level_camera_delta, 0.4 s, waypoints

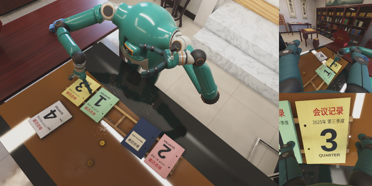R -289 1084 673, -11 98 -17, -80 1 60, 126, tips 0 -88 137, 12 87 138, -12 87 139. L 72 623 528, -100 7 -7, -8 -6 100, 126, tips 0 75 145, 12 -74 147, -12 -74 147. Base. Camera 1904, 8 86 51, 100 -9 0

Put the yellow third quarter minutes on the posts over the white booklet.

R499527496501500501500t500508504i500494503m500494503 L500500500 B500500500
